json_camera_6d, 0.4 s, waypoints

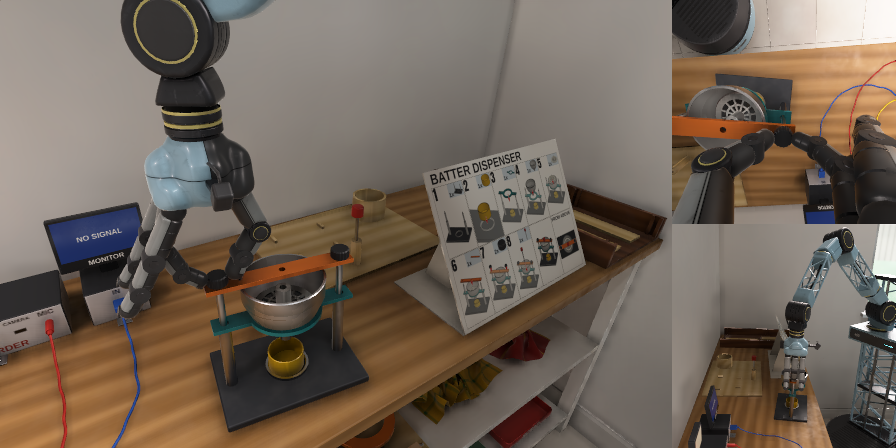R -155 58 516, -2 88 47, -90 19 -40, 21, tips 0 -25 175, 30 102 174, 0 20 177, -30 102 174. Camera 520, 2 -88 -47
{"arm": {"position": [-0.155, 0.058, 0.516], "rotation": [0.443, 0.427, -0.789, -0.896, 0.189, -0.401], "gripper": 0.021, "thumb": [0.000, -0.025, 0.175], "index": [0.030, 0.102, 0.174], "middle": [0.000, 0.020, 0.177], "ring": [-0.030, 0.102, 0.174]}}

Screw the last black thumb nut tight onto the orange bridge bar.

{"arm": {"position": [-0.154, 0.058, 0.516], "rotation": [-0.308, 0.441, -0.843, -0.951, -0.158, 0.265], "gripper": 0.007, "thumb": [0.000, -0.013, 0.171], "index": [0.030, 0.108, 0.170], "middle": [0.000, 0.004, 0.171], "ring": [-0.030, 0.108, 0.170]}}
